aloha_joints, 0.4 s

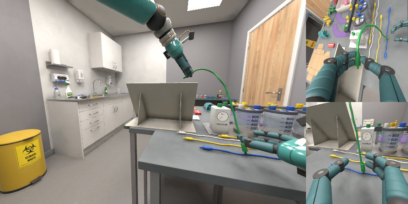R joints 92 65 -124 115 -38 -62 -129, 570 -204 85, 94 31 -17, 31 -95 1, 39, tips 0 -28 145, 12 27 147, -12 27 147. L joints 121 38 -104 57 -44 43 -147, 681 -18 302, 44 -53 -72, -89 -14 -44, 7, tips 0 15 144, 12 -9 146, -12 -10 146. Torso joints 477. Base. Camera 198 22 241, 96 24 -14, 24 -97 0
[2.120, 0.663, -1.822, 1.003, -0.765, 0.752, -2.572, 0.05, 0.000, 0.015, 0.144, 0.012, -0.009, 0.146, -0.012, -0.010, 0.146, 1.604, 1.126, -2.167, 2.002, -0.669, -1.075, -2.252, 0.31, 0.000, -0.028, 0.145, 0.012, 0.027, 0.147, -0.012, 0.027, 0.147, 0.477, 0.000, 0.000, 0.000]

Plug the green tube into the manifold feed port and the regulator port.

[2.204, 0.637, -1.808, 0.865, -0.695, 0.887, -2.615, 0.00, 0.000, -0.012, 0.130, 0.012, 0.011, 0.136, -0.012, 0.010, 0.136, 1.587, 1.146, -2.170, 1.977, -0.752, -1.044, -2.202, 0.31, 0.000, -0.028, 0.145, 0.012, 0.028, 0.147, -0.012, 0.028, 0.146, 0.476, 0.000, 0.000, 0.000]
